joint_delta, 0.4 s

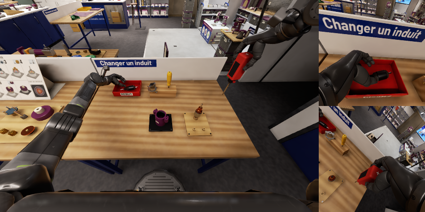R joints 95 65 -63 100 -97 86 -159, 484 -336 348, 0 0 -100, 98 22 0, 36, tips 16 20 124, 24 71 125, 6 71 125, -10 43 56, -22 41 51. L joints 55 27 -31 44 73 -45 17, 709 264 73, 19 -67 -72, -96 -27 0, 41, tips 15 -19 125, 23 -74 125, 6 -74 125, -10 -41 66, -21 -39 59. Torso joints 366. Base. Head 0 50. Camera 72 -1 574, 64 0 -77, 0 -100 0

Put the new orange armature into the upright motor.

R501500500499500501500485t503535488i498483495m499484494r500499500l500500500 L524529477571464441542499t500501500i500500500m500500500r500500500l500500500 B500500500
